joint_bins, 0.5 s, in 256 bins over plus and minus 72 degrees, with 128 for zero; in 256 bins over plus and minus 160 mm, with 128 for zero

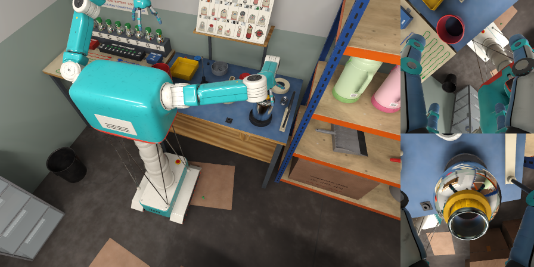R joints 50 99 -68 86 -76 71 -31, 376 -609 984, 0 -2 -100, -88 -48 1, 126, tips 0 -100 105, 100 0 105, 0 100 105, -100 0 105. L joints 125 31 -67 70 -57 112 -14, 376 33 1340, -1 0 -100, 0 -100 0, 126, tips 0 73 123, 73 0 123, 0 -73 123, -73 0 123. Torso joints 495. Base. Camera -633 -616 2019, 52 22 -82, 30 -95 -6

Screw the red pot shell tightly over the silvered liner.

131 131 130 129 129 133 128 255 128 128 128 128 128 128 128 128 128 128 128 128 128 128 128 128 128 128 128 255 128 128 128 128 128 128 128 128 128 128 128 128 128 128 128 128
